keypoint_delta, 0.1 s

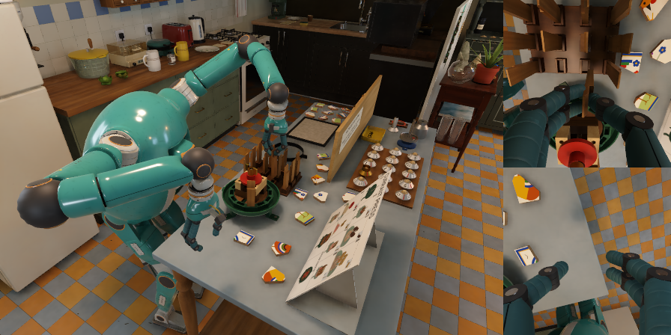R -113 618 572, 0 100 0, -71 0 -71, 45, tips 0 -32 145, 12 31 147, -12 31 147. L 94 626 1022, 0 100 0, 85 0 -53, 0, tips 0 7 145, 12 -10 146, -12 -10 146. Base. Camera 803, 1 57 82, 100 -1 0

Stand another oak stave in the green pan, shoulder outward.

R500501499497499497504499504t500501500i500500500m500500500 L509470453498500502501500506t500477486i500519491m500519491 B500500500
